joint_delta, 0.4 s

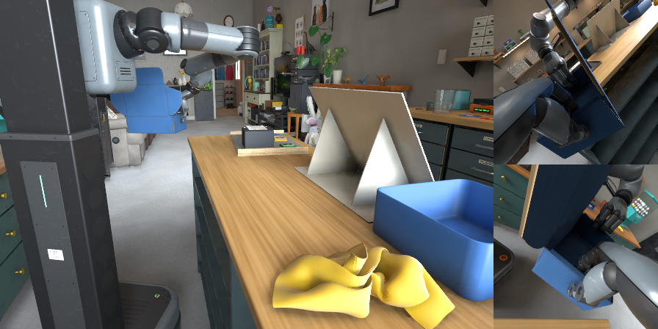R joints 53 75 -64 120 105 -50 -46, 469 -135 914, 1 0 -100, -2 100 0, 4, tips 16 38 123, 25 58 124, 6 58 124, -13 57 121. L joints 12 36 -17 118 86 -74 -49, 463 70 918, 1 -36 -93, -4 93 -36, 5, tips 22 -25 125, 24 -49 120, 6 -45 74, -13 -40 67. Torso joints 676. Base. Camera -832 -651 1096, 95 16 -27, 16 -99 -1

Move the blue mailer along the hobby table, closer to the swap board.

R499502501503500502499496t504526488i499487495m500495498r500497499 L501498498499500502499495t502486497i499508495m500501501r500500500 B500500361
